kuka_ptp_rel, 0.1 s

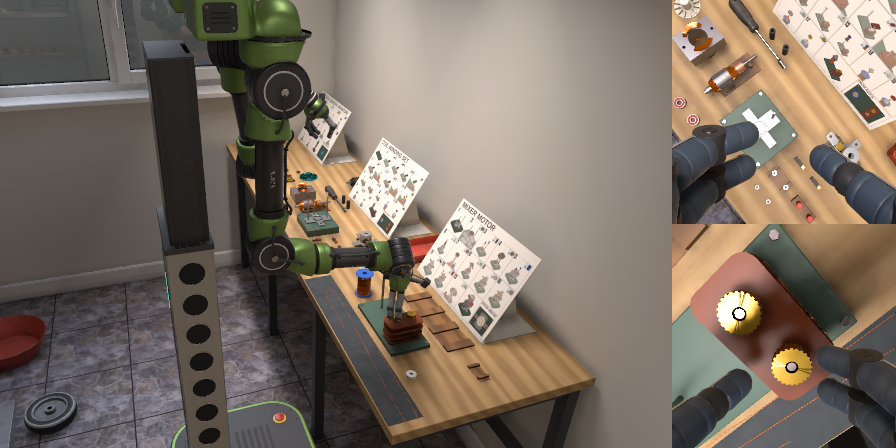R joints 1 -10 93 37 -63 114, 432 -156 109, 0 0 -100, -58 -81 0, 39, tips 0 -28 145, 12 28 147, -12 28 147. L joints 52 8 122 46 -103 98, 437 545 404, 32 27 -91, 73 -68 5, 32, tips 0 25 145, 12 -24 147, -12 -24 147. Torso joints 819. Base. Camera -198 -1322 1074, 31 83 -47, 94 -34 3

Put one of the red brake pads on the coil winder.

R: PTP_REL {A1 -2.93, A2 1.90, A3 -0.73, A4 -0.92, A5 -0.33, A6 1.78}
R: GRIP(40.2)
L: PTP_REL {A1 -0.04, A2 0.03, A3 -0.07, A4 -0.03, A5 0.03, A6 0.00}
L: GRIP(31.4)
